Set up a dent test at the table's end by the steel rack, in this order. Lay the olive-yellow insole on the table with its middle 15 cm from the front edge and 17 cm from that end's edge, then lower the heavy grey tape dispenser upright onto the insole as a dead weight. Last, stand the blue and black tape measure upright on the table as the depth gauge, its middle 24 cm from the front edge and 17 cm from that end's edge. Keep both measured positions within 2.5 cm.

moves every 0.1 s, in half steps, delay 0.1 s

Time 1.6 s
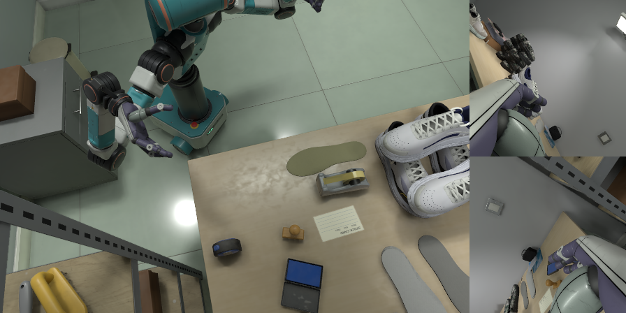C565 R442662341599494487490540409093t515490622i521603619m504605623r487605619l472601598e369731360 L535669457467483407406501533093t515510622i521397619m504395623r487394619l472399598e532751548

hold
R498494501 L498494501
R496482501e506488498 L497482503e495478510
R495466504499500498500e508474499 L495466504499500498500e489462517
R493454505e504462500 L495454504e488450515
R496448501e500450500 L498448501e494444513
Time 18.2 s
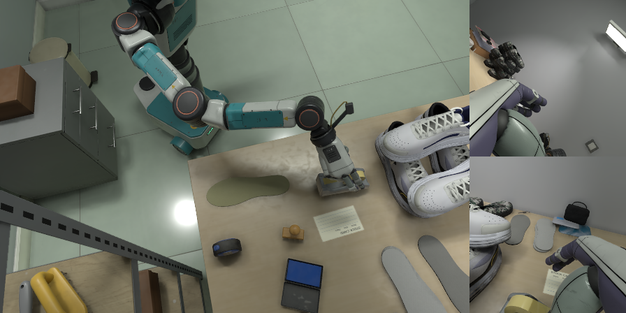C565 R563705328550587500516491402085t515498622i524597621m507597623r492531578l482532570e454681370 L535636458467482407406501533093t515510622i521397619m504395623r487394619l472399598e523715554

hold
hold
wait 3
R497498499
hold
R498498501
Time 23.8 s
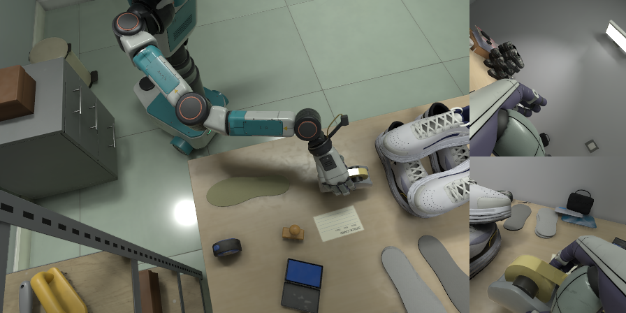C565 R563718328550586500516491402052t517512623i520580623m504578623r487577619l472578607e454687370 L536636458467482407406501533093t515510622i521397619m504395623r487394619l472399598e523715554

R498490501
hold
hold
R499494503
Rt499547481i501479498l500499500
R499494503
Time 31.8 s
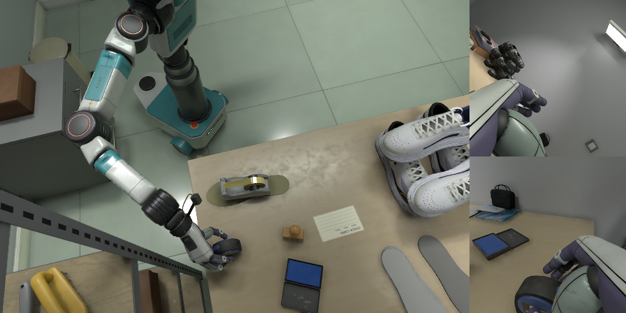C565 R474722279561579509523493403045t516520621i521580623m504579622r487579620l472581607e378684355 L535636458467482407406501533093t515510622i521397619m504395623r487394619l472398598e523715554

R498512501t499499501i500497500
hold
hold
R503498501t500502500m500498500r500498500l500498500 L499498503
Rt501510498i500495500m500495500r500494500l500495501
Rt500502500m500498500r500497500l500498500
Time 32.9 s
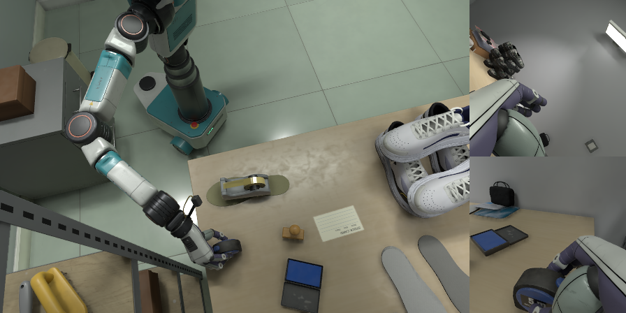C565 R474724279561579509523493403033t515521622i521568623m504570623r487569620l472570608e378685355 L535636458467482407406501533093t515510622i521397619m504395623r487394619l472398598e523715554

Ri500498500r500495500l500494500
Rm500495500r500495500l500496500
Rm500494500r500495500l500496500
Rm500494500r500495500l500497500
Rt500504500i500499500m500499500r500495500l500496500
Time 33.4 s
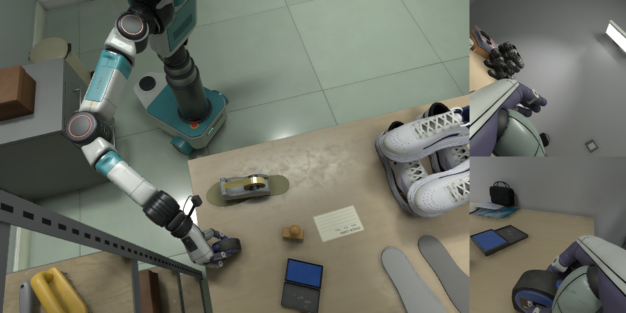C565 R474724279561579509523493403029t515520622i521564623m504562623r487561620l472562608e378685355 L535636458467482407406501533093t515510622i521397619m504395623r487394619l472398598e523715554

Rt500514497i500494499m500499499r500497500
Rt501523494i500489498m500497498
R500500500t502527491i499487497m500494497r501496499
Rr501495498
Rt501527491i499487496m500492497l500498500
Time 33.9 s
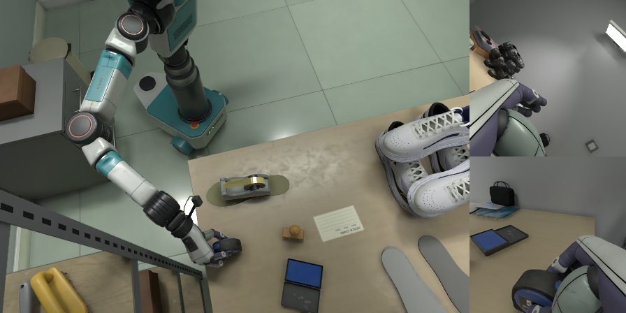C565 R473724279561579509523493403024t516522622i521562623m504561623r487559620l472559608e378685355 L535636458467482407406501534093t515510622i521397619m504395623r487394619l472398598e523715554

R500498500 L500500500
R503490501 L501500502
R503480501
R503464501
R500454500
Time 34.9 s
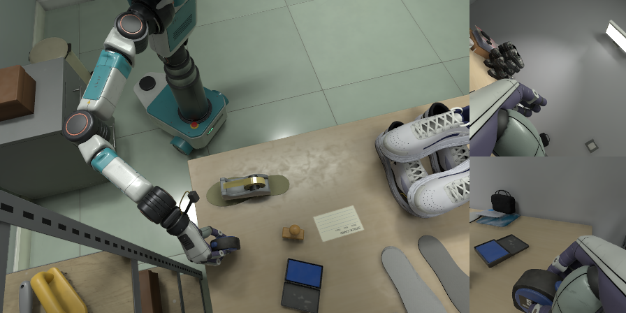C565 R474714279561579509523493403024t516522622i521562623m504561623r487559620l472557608e378683355 L535636458467482407406501533093t515510622i521397619m504395623r487394619l472398598e523715554

hold
hold
R505496509
R516498520500498500500
R530498534t499526491
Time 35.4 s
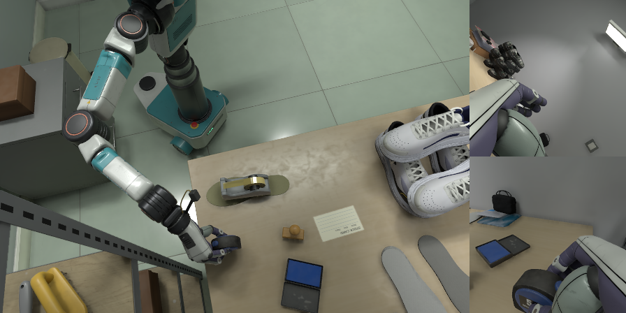C565 R475714281561579509523493403024t516522622i521562623m504561623r487559620l472557608e378683355 L535636457467482407406501533093t515510622i521397619m504395623r487394619l472398598e523715554

R541498547500498500500
R549496559500498500500
R554498565500496500500
R553498564e512502498
R545502554e514502497
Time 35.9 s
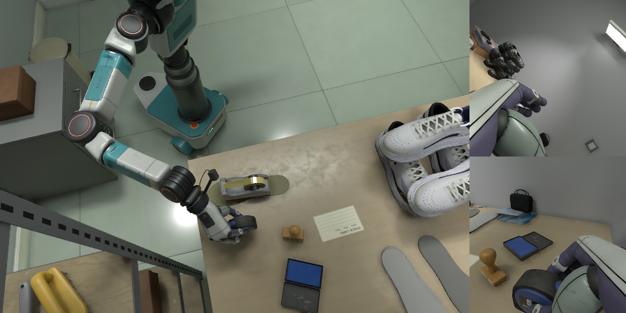C565 R489715297560579510525493404024t516522622i520562623m504561623r487559620l472557608e380684355 L535636457467482407406501533093t515510622i521397619m504395623r487394619l472398598e523715554

R530514536502498499500e512504498
R516530520
R505534509
R501528502
R497518499t498526492l501499500
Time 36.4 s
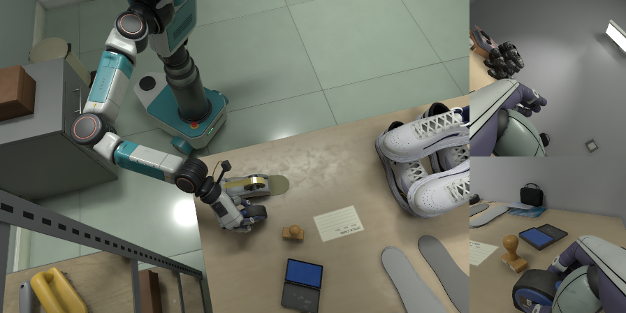C565 R493722302561579511526494404024t516522622i520562623m504561623r487559620l472557608e382686354 L536637457467482407406501533093t515510622i521397619m504395623r487394619l472398598e523715554

R498514501t498520494i500490497m501495498r500497499
R498506501t499507498i500497499m500498499r500499500l500499500
Rt501500500i500501500m500501500r500501500l500501500
R497500499498500501500 L500498500
Rt500500499i500501500m500501500r500501500l500502500
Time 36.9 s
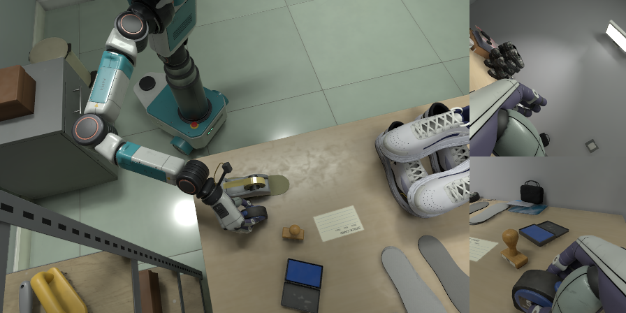C565 R493724302561579511526494404027t516520622i521563622m504561623r487560620l472558608e382686355 L535636458467482407406501533093t515510622i521397619m504395623r487394619l472399598e523715554

R498500501t500500499i500501500m500501500r500501500l500502500
Rt500498500i500503500m500503500r500503500l500504500
Rt499496500i500507500m500509500r500508500l500508500
R501500502t499494500i500511500m500513500r500514500l499511500
Rt499493500i500513501m500514500r501512500l499516499
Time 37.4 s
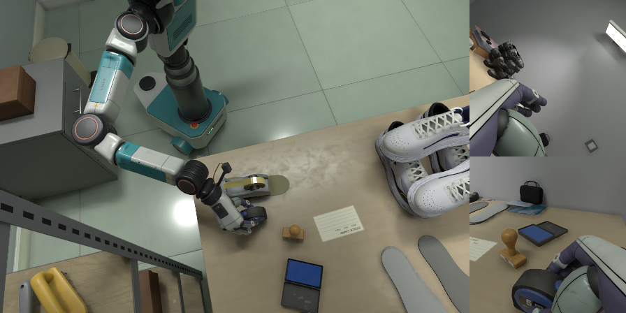C565 R493724302560579511526493404039t516516622i521570623m504570623r487568620l472566608e382686355 L535636458467482407406501533093t515510622i521397619m504395623r487394619l472398598e523715554

Rt500496500i500510500m500510500r501511499l500513499
R500498500t500499500m500506500r500508499l501509499
R500496500t500502500
R500486500l500503500
R500474500l500503499
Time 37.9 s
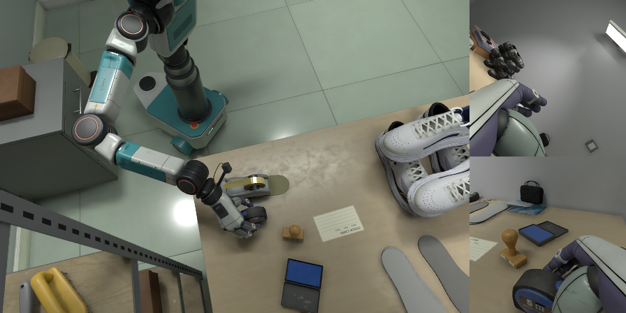C565 R493724302560579511527493404051t515514622i521580623m504580623r487580619l473580607e382686355 L535636458467482407406501533093t515510622i521397619m504395623r487394619l472398598e523715554

R500458500
R499444503t500499500i500501500m500501500r500501500l500502499
R495432508t500496500i500505500m500504500r500505500l500504499
R488426515t500492500i500508500m500508500r500508500l500507498
R476436534t500490500i500510500m500510500r500511500l500508497
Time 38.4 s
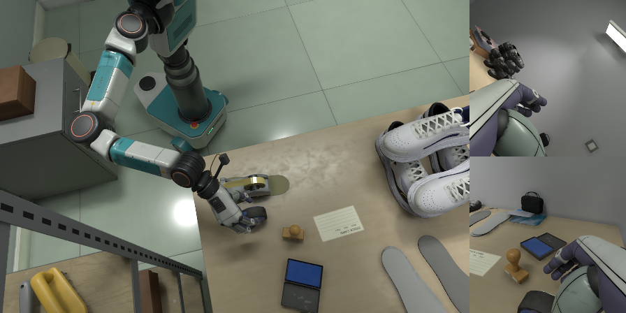C565 R492707304561579511526493404058t515511622i521584623m504584623r487585619l472586605e381682354 L535636458467482407406501533093t515510622i521397619m504395623r487394619l472398598e523715554

R467448548t500491500i500508500m500509500r500509500l500507497
R465462551
R469472543 L498498501
R479484531i500501500
R489490521
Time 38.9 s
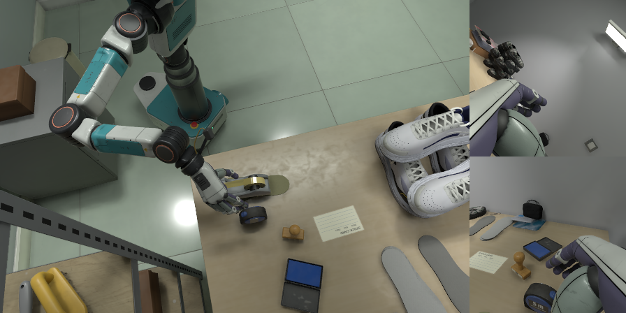C565 R484698315561579510526493404075t515502622i521592622m504593623r487594619l472593602e370677358 L535636458467482407406501534093t515510622i521397619m504395623r487394619l472398598e523715554

R495494510
hold
L498500501
hold
hold
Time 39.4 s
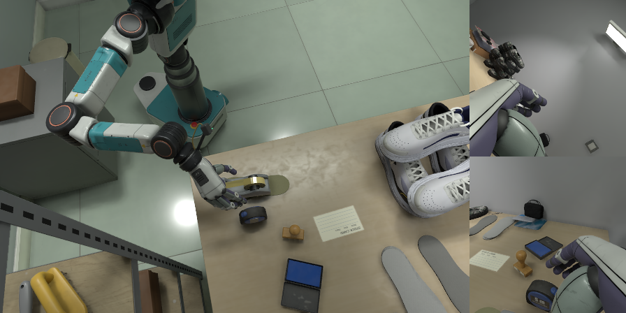C565 R483697316560579511526493404076t515502622i521593622m504593623r487594619l472593602e369677358 L535636458467482407406501533093t515510622i521397619m504395623r487394619l472398598e523715554

hold
hold
hold
hold
hold
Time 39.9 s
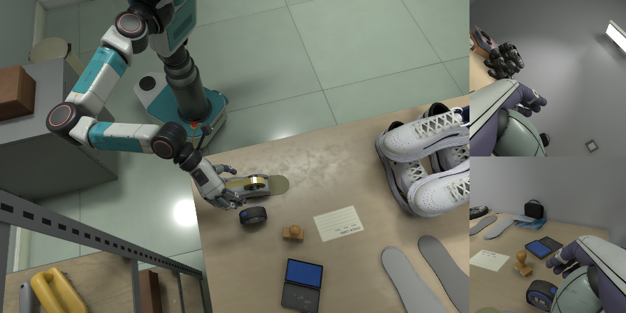C565 R483697316560579511527493404076t515502622i521593622m504593623r487594619l472593602e369677358 L536636458467482407406501533093t515510622i521397619m504395623r487394619l472398598e523715554

hold
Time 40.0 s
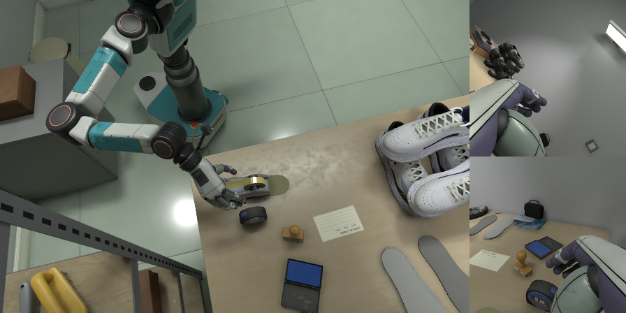C565 R483697316560579511527493404076t515502622i521593622m504593623r487594619l472593602e369677358 L536636458467482407406501533093t515510622i521397619m504395623r487394619l472398598e523715554

hold
hold
hold
hold
hold
hold
hold
hold
hold
hold
hold
hold
hold
hold
hold
R496498500
hold
hold
hold
hold
R501500502
hold
hold
hold
hold
hold
hold
hold
hold
hold
hold
hold
hold
R500500500
R503498501
R503498501
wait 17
R497500499
R495498498
R496498500
hold
hold
hold
R501500502
hold
hold
hold
R500498500
hold
hold
hold
hold
hold
hold
hold
hold
R503500501
hold
hold
hold
hold
hold
hold
hold
hold
hold
hold
hold
hold
hold
hold
hold
hold
R496498501 L496498501
hold
R497500499
R497498499 L499498498
hold
hold
hold
hold
hold
hold
hold
hold
hold
hold
hold
hold
hold
R499498503 L497498503
hold
hold
hold
hold
L501500502
hold
hold
hold
hold
hold
hold
hold
hold
hold
hold
hold
L496498501
R498498501
R499500498
hold
hold
hold
hold
hold
hold
hold
hold
hold
hold
hold
hold
hold
L497498503
R501498502
R503500501
hold
hold
hold
hold
R498498501 L498498501
done
